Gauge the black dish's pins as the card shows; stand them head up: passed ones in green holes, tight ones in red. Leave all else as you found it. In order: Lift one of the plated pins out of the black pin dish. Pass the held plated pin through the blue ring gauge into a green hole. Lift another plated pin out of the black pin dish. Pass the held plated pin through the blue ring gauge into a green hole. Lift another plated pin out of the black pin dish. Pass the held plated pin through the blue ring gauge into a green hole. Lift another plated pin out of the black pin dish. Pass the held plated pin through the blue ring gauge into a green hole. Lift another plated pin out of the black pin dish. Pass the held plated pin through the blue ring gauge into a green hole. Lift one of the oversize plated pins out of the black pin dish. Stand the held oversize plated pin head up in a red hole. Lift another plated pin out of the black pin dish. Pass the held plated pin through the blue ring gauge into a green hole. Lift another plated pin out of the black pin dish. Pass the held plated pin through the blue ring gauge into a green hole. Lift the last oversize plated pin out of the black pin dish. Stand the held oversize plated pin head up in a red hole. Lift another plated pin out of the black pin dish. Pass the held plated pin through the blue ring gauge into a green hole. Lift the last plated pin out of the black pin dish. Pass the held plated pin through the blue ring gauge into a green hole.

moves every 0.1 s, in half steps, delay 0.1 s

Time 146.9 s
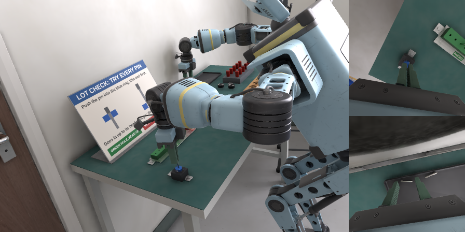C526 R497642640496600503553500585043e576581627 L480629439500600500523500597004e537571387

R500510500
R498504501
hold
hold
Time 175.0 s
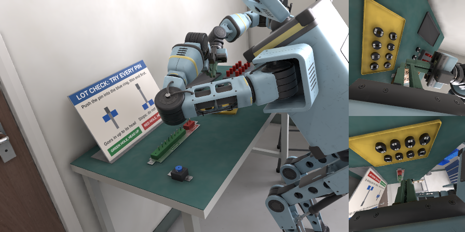C526 R525610565476564427595500469003e604565644 L522601561520577561524436573012e483593463

L500510506498500501500
L504518511
L504516511
L502508508
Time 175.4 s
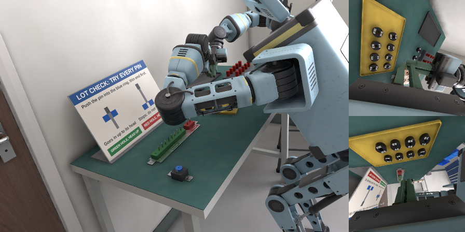C526 R525610565476564427595500469003e604565644 L522604563520577560524436573012e483593465

L501502502
hold
L500500500500500500488
hold
hold
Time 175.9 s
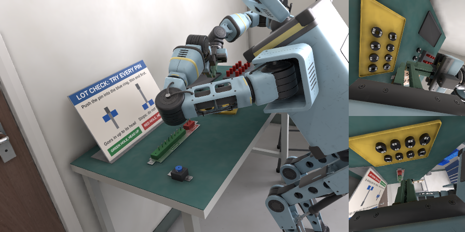C526 R525610565476564427595500469003e604565644 L522605564520577560524436573012e484594466

hold
hold
hold
R500500500500500500510
hold
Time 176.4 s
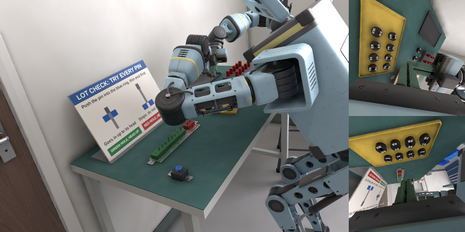C526 R525610565476564427595500469004e604565644 L522605564520577560524436573003e484594466

hold
hold
R504492511500500500504 L496490487
R510474530 L488472464498500501500
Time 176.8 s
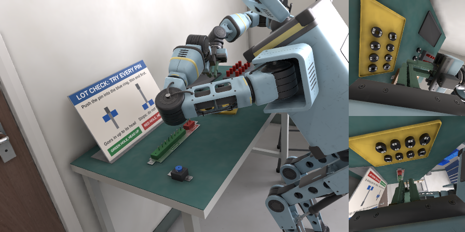C526 R525609565476564427595500469017e604565644 L522604563520577560524436573003e484594466

R516456549500500500526 L478470433494500502500
R520444563 L470488407487500504500
R522444560500500500529 L463506392482498504500
R519454551 L461514386480498504500e519484395
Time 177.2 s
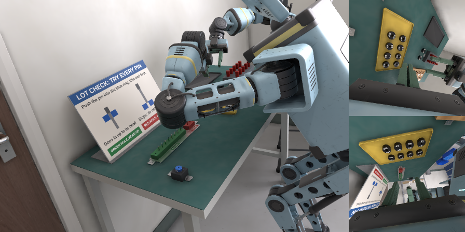C526 R529600577476564427595500468050e611564646 L517600548518581556525441577003e484591454

R511468534e519508506 L461516385480498504500e527486395
R505486515 L461516385480498504500
L461516386480498504500
L461514386480498504500
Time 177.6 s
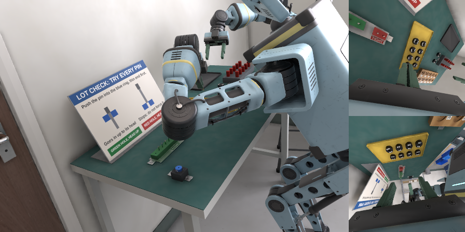C526 R531594583476564427595500469060e616565648 L508603523514588545525453585003e489589432

L463514386480498504500
L463514386480498504500
L462514388480498504500
L461514386480498504500
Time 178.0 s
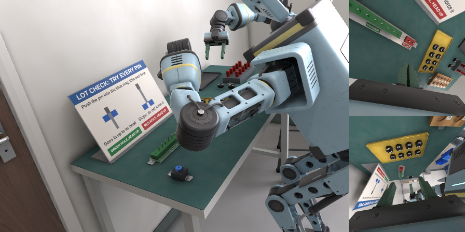C526 R531594582476564427595500469060e616565648 L500606499510594533525466591003e501586412

L461514386480498504500
L461512386481498506500
L461512386481498506500
L462512388481498506500e560482459
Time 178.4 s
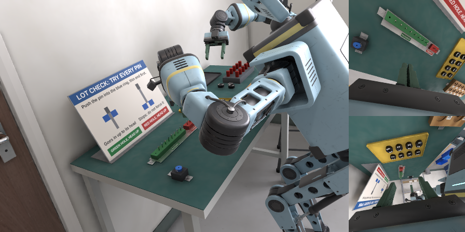C526 R531594582476564427595500469060e616565648 L491609474506598520525480595003e516581398

L462514388481498506500
L460512389481498506500
L464524394483498506500
L470544413485498505500
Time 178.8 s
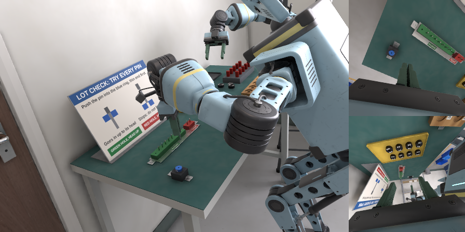C526 R531594582476564427595500469060e616565648 L483612450502600506524494597003e529577390

L479556442489498504500
L489554474
L498538494
L501516502
